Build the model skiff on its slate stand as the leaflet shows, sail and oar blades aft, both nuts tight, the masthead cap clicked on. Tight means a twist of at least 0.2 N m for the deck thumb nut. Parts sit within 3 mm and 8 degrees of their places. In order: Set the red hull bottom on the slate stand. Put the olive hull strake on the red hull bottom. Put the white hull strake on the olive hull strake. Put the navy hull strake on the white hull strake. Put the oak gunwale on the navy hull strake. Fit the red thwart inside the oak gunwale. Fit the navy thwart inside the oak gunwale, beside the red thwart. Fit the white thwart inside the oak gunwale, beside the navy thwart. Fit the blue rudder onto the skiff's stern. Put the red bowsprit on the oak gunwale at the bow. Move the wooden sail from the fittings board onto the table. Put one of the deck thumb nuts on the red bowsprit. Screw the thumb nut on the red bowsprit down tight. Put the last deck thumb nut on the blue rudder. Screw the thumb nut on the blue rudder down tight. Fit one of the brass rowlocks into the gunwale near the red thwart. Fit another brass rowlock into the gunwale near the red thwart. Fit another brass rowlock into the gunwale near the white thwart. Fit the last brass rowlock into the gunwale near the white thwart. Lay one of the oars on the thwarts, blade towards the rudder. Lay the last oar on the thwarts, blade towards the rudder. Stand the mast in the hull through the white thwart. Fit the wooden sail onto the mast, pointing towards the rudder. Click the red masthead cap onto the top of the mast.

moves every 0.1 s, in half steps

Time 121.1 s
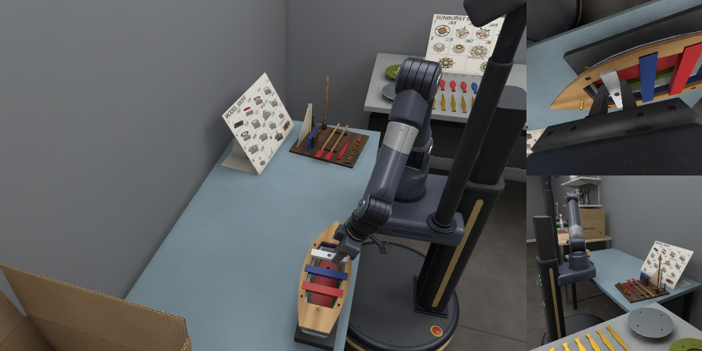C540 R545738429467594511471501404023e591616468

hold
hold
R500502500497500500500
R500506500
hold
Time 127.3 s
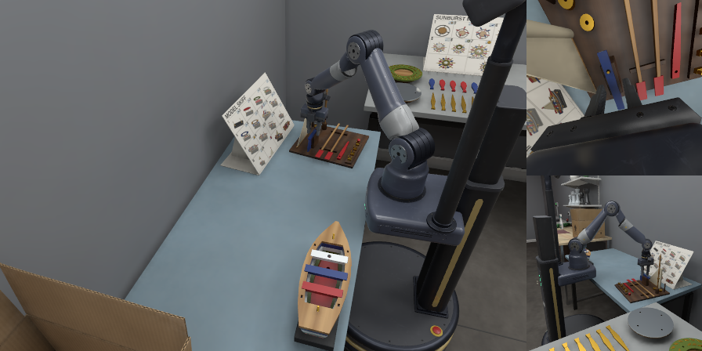C540 R547750612501600499589499454033e579631561

hold
hold
R501498498500500500467
hold
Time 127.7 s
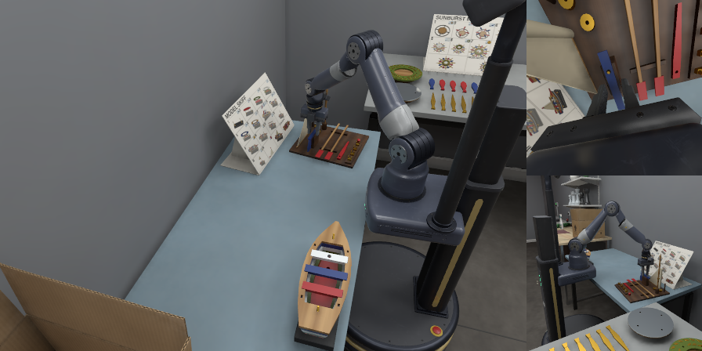C540 R546750612501600499589499454024e579631561

hold
hold
hold
hold
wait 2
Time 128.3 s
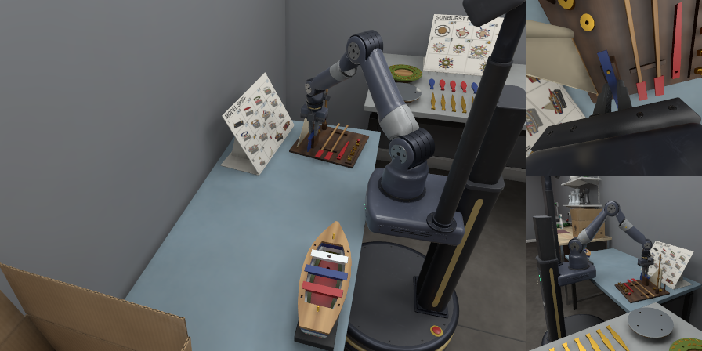C540 R547750612501600499589499454013e579631561

R501478498
R501452496
R500426482
R497412461
